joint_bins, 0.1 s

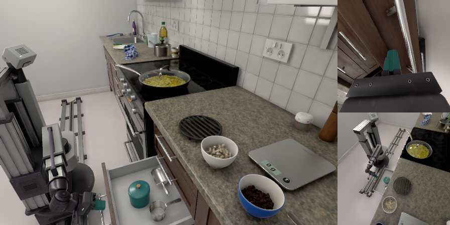R joints 83 58 58 56 -80 -166, 262 -526 75, 84 -8 -54, -53 18 -83, 0. Torso joints 178. Base. Camera 313 -1168 905, 35 79 -50, 91 -41 0

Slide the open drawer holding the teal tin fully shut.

126 128 128 127 131 127 1 128 128 128 128
